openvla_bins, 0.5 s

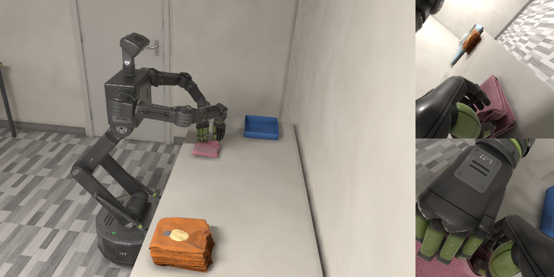R 42 9 2105, -11 97 21, 8 -21 98, 27, tips 15 26 124, 21 68 125, 4 68 125, -12 68 121, -27 70 109. L -40 6 2110, 7 98 19, 13 -20 97, 27, tips 15 -26 124, 21 -68 126, 4 -68 125, -13 -68 121, -27 -70 109. Base. Camera 1827, 4 -88 -47

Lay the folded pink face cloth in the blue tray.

129 127 131 142 131 127 100 128 124 128 128 131 128 128 131 128 128 132 128 128 132 128 129 126 131 140 126 125 100 128 132 128 128 125 128 128 125 128 128 125 128 128 125 128 128 128 128
